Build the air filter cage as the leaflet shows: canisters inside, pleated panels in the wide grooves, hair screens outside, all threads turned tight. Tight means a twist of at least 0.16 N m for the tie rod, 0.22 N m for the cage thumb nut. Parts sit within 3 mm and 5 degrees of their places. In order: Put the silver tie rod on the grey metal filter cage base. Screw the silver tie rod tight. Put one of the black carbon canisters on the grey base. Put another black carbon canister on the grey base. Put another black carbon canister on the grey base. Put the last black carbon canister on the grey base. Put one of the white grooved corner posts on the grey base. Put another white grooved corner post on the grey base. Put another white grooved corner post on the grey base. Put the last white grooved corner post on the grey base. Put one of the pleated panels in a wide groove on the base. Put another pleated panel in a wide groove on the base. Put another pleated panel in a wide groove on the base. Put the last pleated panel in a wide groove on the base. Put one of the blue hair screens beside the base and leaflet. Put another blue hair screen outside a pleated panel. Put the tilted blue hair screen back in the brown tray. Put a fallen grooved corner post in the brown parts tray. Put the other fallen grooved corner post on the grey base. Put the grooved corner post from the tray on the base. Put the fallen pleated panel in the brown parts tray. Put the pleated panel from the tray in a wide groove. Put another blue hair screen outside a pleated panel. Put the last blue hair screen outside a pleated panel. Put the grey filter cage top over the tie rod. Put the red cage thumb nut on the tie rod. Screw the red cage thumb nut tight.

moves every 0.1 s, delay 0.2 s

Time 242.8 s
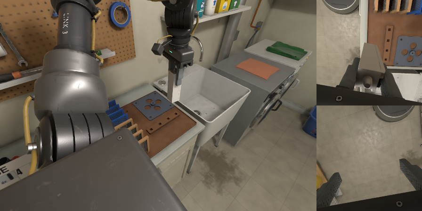C543 R617589193500600500441500581110e615513132 L516577364500600500453500588035e454502363 E554543

B500500505
B500500511
B500500518
L499500500 B500500524
L498500500 B500500529
R500500501 B500500535
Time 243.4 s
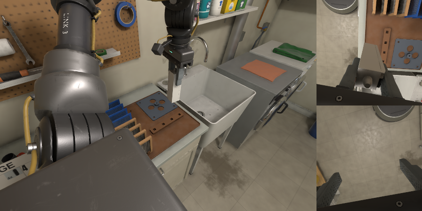C543 R617589193500600500441500581110e615513132 L516576364500600500453500588035e454502364 E554543

R500500501 B500500540
B500500545
B500500551
L499500501 B500500555
R499499501 B500500560
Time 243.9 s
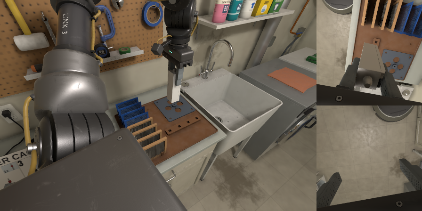C543 R617589193500600500441500581110e615513132 L516576364500600500453500588035e454502364 E554543

B500500564
B500500567
B500500571
L499499499 B500500574
R500500500 B500500577
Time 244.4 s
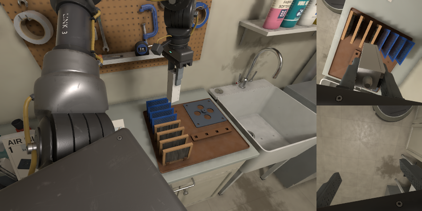C543 R617589193500600500441500581110e615513132 L515577364500600500453500588035e454502363 E554543

B500500580
L499500500500499500500 B500500581
B500500583
B500500584
B500500584
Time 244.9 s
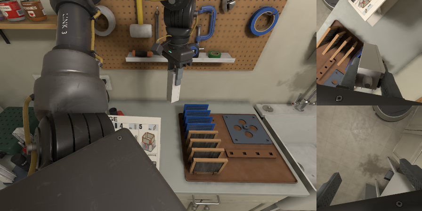C543 R617589193500600500441500581110e615513132 L515576364500600500452500588035e454502363 E554543

B500500586
B500500586
B500500584
B500500584
B500500583
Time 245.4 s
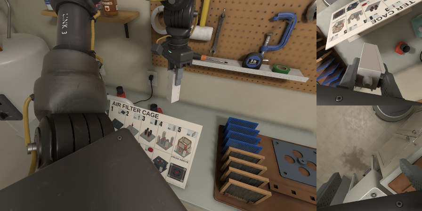C543 R617589193500600500441500581110e615513132 L515576364500600500452500588035e454502363 E554543

B500500581
B500500578
B500500575
B500500573
B500500569
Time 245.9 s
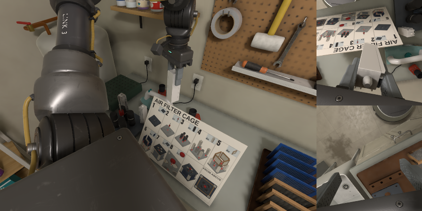C543 R617589193500600500441500581110e615513132 L515577364500600500452500588035e454502363 E554543

B500500565
B500500561
B500500556
R500500499 B500500551
B500500547
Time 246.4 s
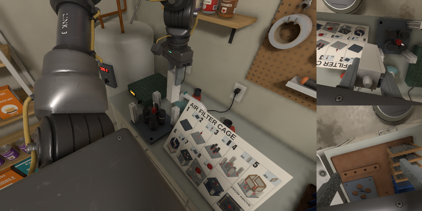C543 R617589193500600500441500581110e615513132 L515577364500600500452500588035e454502363 E554543

L501499500 B500500541
R500500499 B500500536
L501500499 B500500530
R500500499 B500500525
L500500499500501500500 B500500519
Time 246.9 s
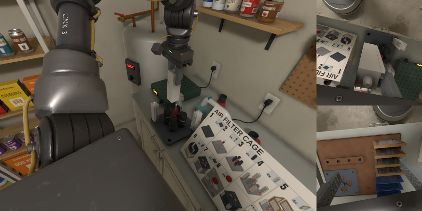C543 R617589193500600500441500581110e615513132 L516576364500600500452500588035e454502363 E554543

R500500498 B500500514
L501499500 B500500507
hold
hold
hold
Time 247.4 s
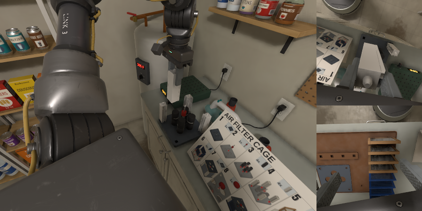C543 R617589193500600500441500581110e615513132 L516576364500600500453501588035e454502363 E554543

hold
hold
L502511499500501500500
L506524498
L510539498500502500500
L513549498500503500500
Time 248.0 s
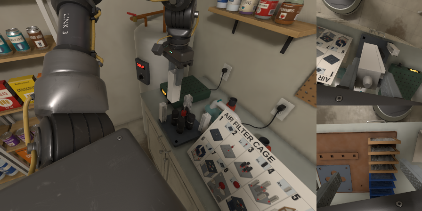C543 R617589193500600500441500581110e615513132 L517579364500600500454500589035e456504365 E554543

L515556497500504500500e524521513
L515560496500504499500e526525513
L513560496e524536516
L510560497500501499500e519547518
L505561499e516548515
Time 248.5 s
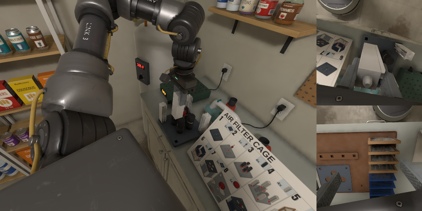C543 R617589193500600500441500581110e615513132 L523606362499600500458500591035e468517372 E554543

L501562500e512548512
L500557501e510546509
L499549500e505540507
L500537500e504532504
L500524500e501524502
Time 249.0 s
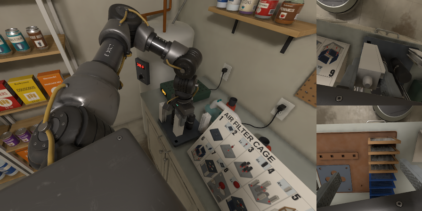C543 R617589193500600500441500581110e615513132 L525636361500600499459500591035e475540378 E554543

L500511500e500511501
L499504500
hold
hold
hold
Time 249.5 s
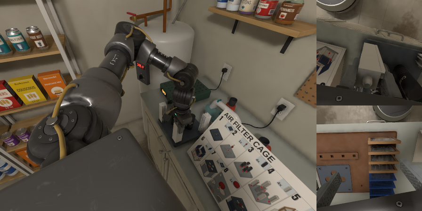C543 R617589193500600500441500581110e615513132 L525645361500600500459500591035e475546379 E554543

hold
hold
L499499500
hold
hold
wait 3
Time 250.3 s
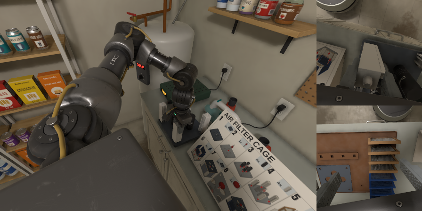C543 R617589193500600500441500581110e615513132 L525645362500600500459500591035e475546379 E554543

L501501500
L501503500
L500504499
L500505499
L500505500
L500505500
L500505500
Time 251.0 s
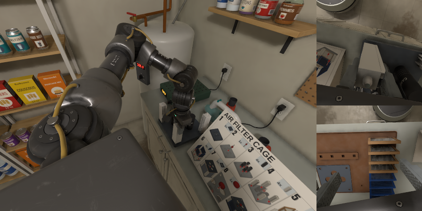C543 R617589193500600500441500581110e615513132 L525647362500600500459500591035e475547379 E554543

L500505500
L500504500
hold
hold
L500500500
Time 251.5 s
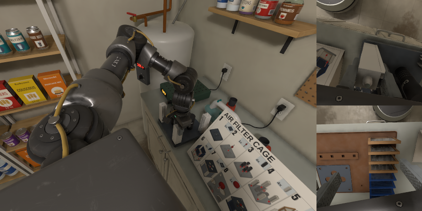C543 R617589193500600500441500581110e615513132 L525649362500600500459500591035e476549379 E554543

hold
hold
hold
hold
hold
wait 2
